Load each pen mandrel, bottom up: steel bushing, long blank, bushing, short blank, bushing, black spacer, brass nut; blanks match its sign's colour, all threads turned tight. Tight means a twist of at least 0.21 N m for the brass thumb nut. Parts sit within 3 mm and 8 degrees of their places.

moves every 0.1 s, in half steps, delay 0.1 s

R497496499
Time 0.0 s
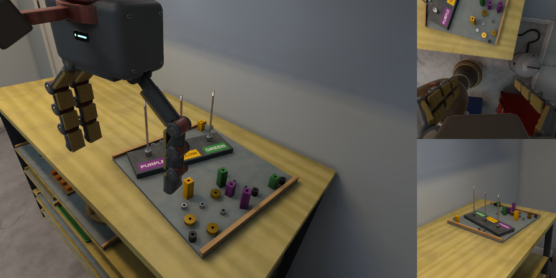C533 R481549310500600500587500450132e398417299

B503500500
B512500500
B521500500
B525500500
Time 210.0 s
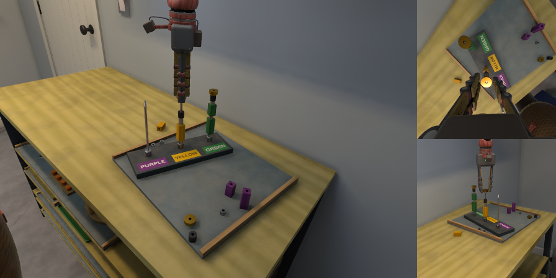C533 R487568415501600500520500402033e425440353

R497496499500382500500
R498496497500382500500
R499498498500382500500
R499498498500382500500
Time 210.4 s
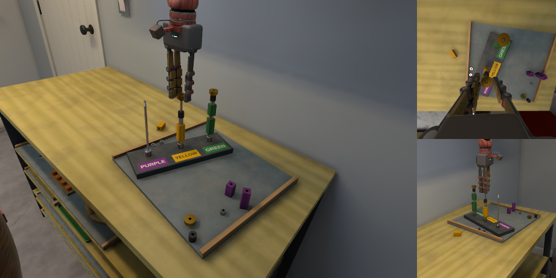C533 R487568415501600500586499448033e425440353

R497498499500382500500
R497496499500382500500
R497496499500382500500
R499496498500388500482
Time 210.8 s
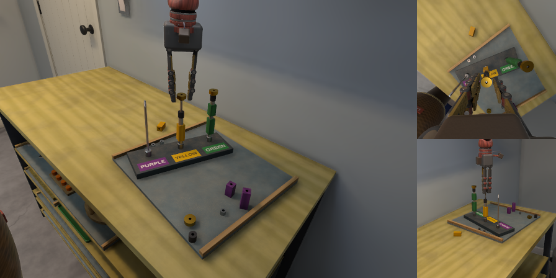C533 R487568415500600500596500528033e425441353

R499496498500424500500
R499496498500462500500
hold
hold
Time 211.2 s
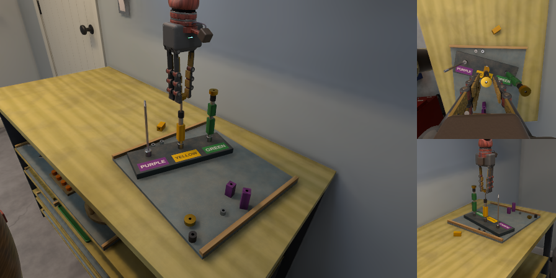C533 R487568415500600500567500575032e425441353

hold
hold
hold
R496496497500546500500
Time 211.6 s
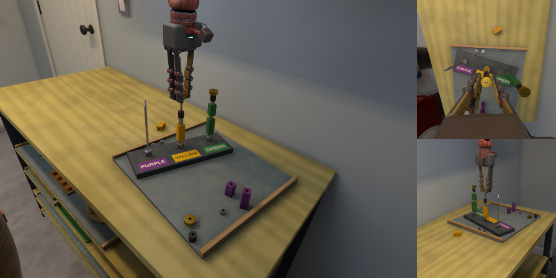C533 R487568415500600500566500575025e425441353

R496496497500592500500
R496496497500616500500
R496496497500618500500
R497496499500618500500
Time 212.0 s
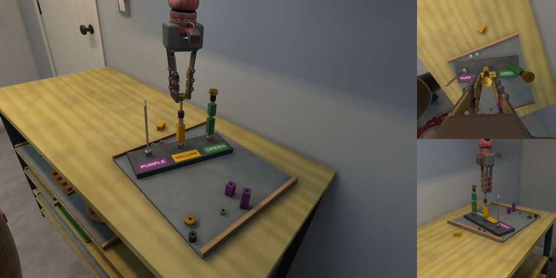C533 R487568415500600500594500534025e425440353

R497496499500618500500
R497496499500618500500
R497496499500618500500
R497496499500618500500
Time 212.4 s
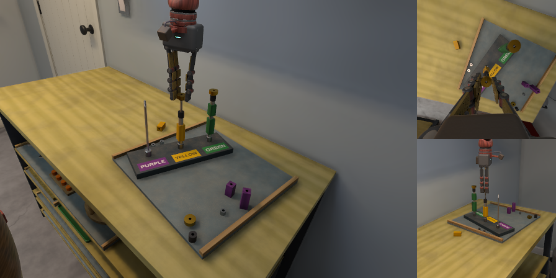C533 R487568415500600500589500454025e425441353

R499496498499618498500
R499498498499618498500
R499498498499618498500
R499498498501618497500
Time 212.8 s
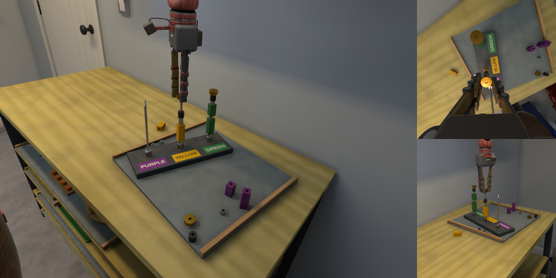C533 R487568415500600500526500404025e425441353

R499496498502614499500
R499496498500458500500
hold
hold
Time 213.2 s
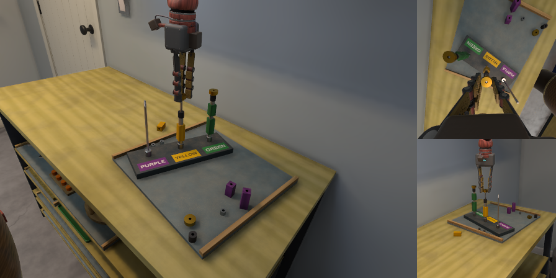C533 R487568415501600500472500404025e425441353

hold
hold
R499496498500514500500
R499496498500528500500
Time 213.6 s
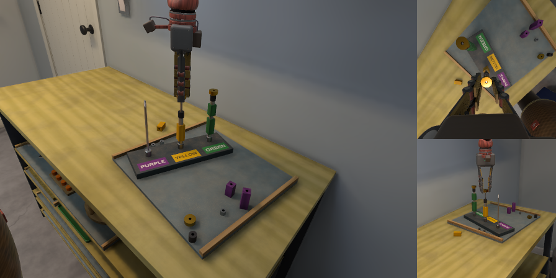C533 R487568415501600500505500400025e425441353

R499496498500536500500
R499496498500534500500
R499496498500522500500
R499496498500510500500
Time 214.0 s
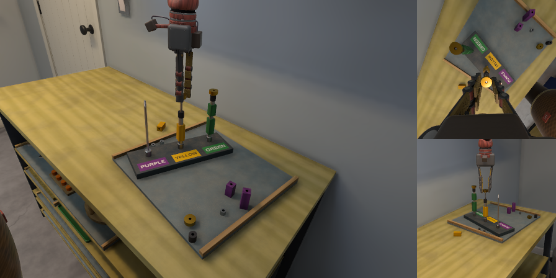C533 R487568415501600500484500401025e425441353

hold
hold
R499496498500514500500
R499496498500524500500
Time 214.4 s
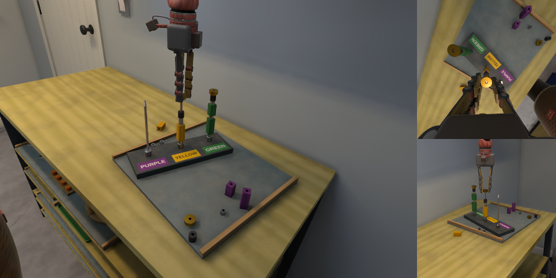C533 R487568415500600500480500402025e425441353

R499496498500520500500
R499496498500510500500
hold
hold
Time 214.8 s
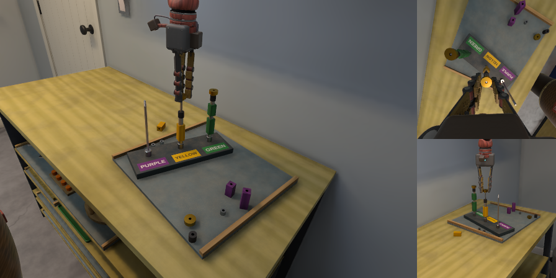C533 R487568415500600499470500405025e425441353

R498496497500502500512
hold
hold
R499496498500496500500
R499494498500458500500
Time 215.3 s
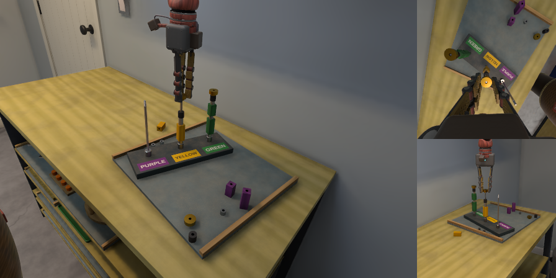C533 R487568415500600499470500405029e425441353

R497494499500416500500
R497492499500390500500
R497492499500392500500
R499494498500430500500
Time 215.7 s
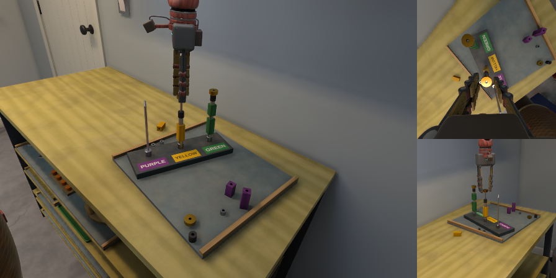C533 R487567415500600499527499404037e425440353

R498496497500472500500
hold
hold
hold
R497498499
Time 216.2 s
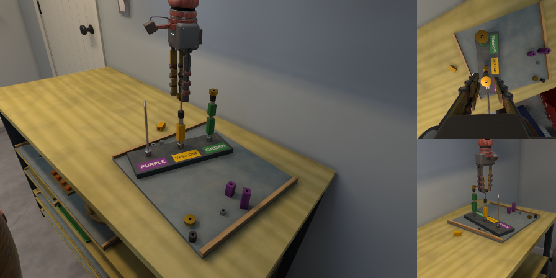C533 R487567415500600499546499411037e425440353

R497500499500500500478
hold
R499498498
hold
hold
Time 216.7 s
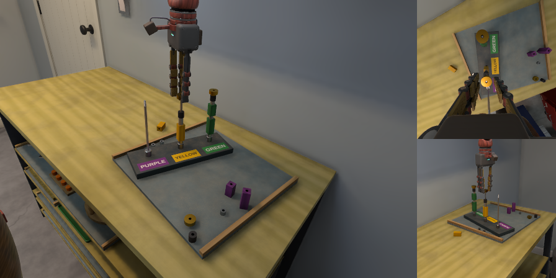C533 R487568415500600499547499411037e425440353

hold
hold
hold
hold
